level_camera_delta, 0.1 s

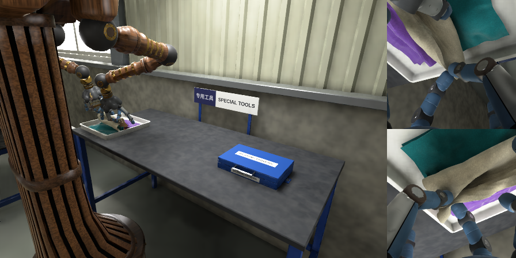R -487 495 1452, 11 94 31, 31 -33 89, 0, tips 0 -9 175, 116 0 177, 0 10 174, -116 0 177. L -639 468 1562, 13 95 27, -40 30 -86, 0, tips 0 7 175, 116 0 177, -1 -9 172, -116 0 177. Base. Camera 579, 0 36 93, 100 -1 0

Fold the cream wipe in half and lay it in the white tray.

R491510491498498501500t500517488i501500500m500474480r500500500 L490515488497498501500t500482487i500500500m501521485r500500500 B500500500
